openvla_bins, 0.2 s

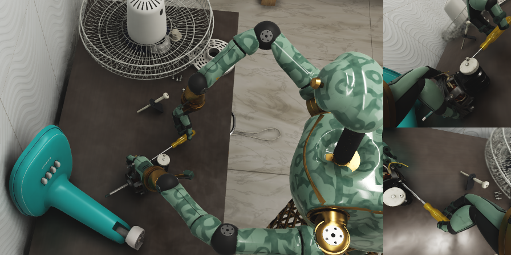R -16 22 1798, 19 88 43, -58 -26 77, 10, tips 13 26 105, 18 49 106, 3 49 105. L -134 128 1735, -15 39 91, 60 76 -23, 71, tips 4 1 103, 19 -84 106, 3 -81 105. Camera 1615, 3 -50 -86

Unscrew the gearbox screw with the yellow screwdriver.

128 128 128 96 149 114 2 128 128 128 128 128 128 128 128 128 128 128 128 128 128 128 177 128 128 128 128 128 128 128 128 128
